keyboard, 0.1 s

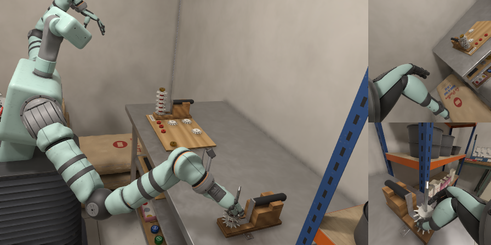R 204 536 603, 51 77 38, 59 0 -81, 28, tips 13 11 104, 13 67 105, 6 37 62. L -444 245 1481, 0 100 0, -92 0 -38, 81, tips 13 10 103, 18 -89 104, 3 -89 105. Base. Camera 619, 5 43 90, 99 -11 0

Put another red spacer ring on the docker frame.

R> a5 r9 s4
